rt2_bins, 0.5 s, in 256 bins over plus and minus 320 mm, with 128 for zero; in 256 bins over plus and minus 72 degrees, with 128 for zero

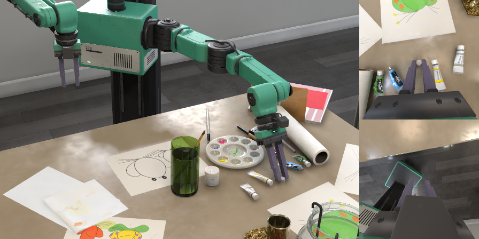R 381 -19 896, 0 0 -100, 50 -87 0, 30. L 498 682 776, 34 38 -86, 75 -66 0, 14. Camera 1879 827 1736, -82 -27 -50, -31 95 1

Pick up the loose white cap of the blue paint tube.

0 128 128 128 128 128 128 159 128 128 135 127 130 122 228
